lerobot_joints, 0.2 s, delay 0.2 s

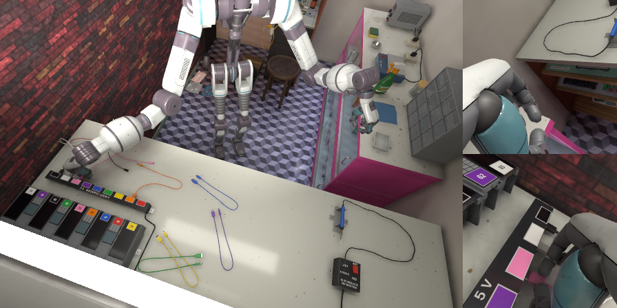R joints 43 24 49 60 -44 -80 67, 516 -899 16, 8 -3 -100, -50 -87 -1, 2, tips 24 41 133, 27 72 136, 9 56 79. L joints 24 31 10 113 21 -97 18, 621 482 202, 0 1 -100, -94 -34 -1, 2, tips 24 -42 133, 27 -75 135, 9 -54 93. Torso joints 568. Base. Camera 1141 -333 1102, -48 15 -86, 22 97 5
{"right_j1.pos": 42.5, "right_j2.pos": 23.6, "right_j3.pos": 48.9, "right_j4.pos": 59.9, "right_j5.pos": -44.4, "right_j6.pos": -80.3, "right_j7.pos": 67.4, "right_grip.pos": 2, "right_thumb_x.pos": 24.2, "right_thumb_y.pos": 41.4, "right_thumb_z.pos": 133.4, "right_index_x.pos": 27.1, "right_index_y.pos": 72.2, "right_index_z.pos": 135.6, "right_middle_x.pos": 8.7, "right_middle_y.pos": 55.5, "right_middle_z.pos": 78.9, "left_j1.pos": 23.8, "left_j2.pos": 31.4, "left_j3.pos": 10.5, "left_j4.pos": 113.0, "left_j5.pos": 20.5, "left_j6.pos": -96.9, "left_j7.pos": 18.0, "left_grip.pos": 2, "left_thumb_x.pos": 23.9, "left_thumb_y.pos": -41.7, "left_thumb_z.pos": 132.9, "left_index_x.pos": 26.9, "left_index_y.pos": -74.9, "left_index_z.pos": 135.5, "left_middle_x.pos": 9.0, "left_middle_y.pos": -54.0, "left_middle_z.pos": 92.8, "t1.pos": 567.8, "forward.pos": 0.0, "left.pos": 0.0, "turn_left.pos": 0.0}

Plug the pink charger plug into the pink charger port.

{"right_j1.pos": 42.6, "right_j2.pos": 23.7, "right_j3.pos": 48.8, "right_j4.pos": 59.7, "right_j5.pos": -44.5, "right_j6.pos": -80.3, "right_j7.pos": 67.5, "right_grip.pos": 0, "right_thumb_x.pos": 26.1, "right_thumb_y.pos": 53.4, "right_thumb_z.pos": 128.4, "right_index_x.pos": 29.0, "right_index_y.pos": 60.8, "right_index_z.pos": 129.6, "right_middle_x.pos": 8.7, "right_middle_y.pos": 55.6, "right_middle_z.pos": 78.8, "left_j1.pos": 23.8, "left_j2.pos": 31.4, "left_j3.pos": 10.4, "left_j4.pos": 112.9, "left_j5.pos": 20.5, "left_j6.pos": -96.9, "left_j7.pos": 18.0, "left_grip.pos": 2, "left_thumb_x.pos": 23.8, "left_thumb_y.pos": -41.5, "left_thumb_z.pos": 132.9, "left_index_x.pos": 26.1, "left_index_y.pos": -74.9, "left_index_z.pos": 134.8, "left_middle_x.pos": 9.0, "left_middle_y.pos": -54.0, "left_middle_z.pos": 93.4, "t1.pos": 567.8, "forward.pos": 0.0, "left.pos": 0.0, "turn_left.pos": 0.0}
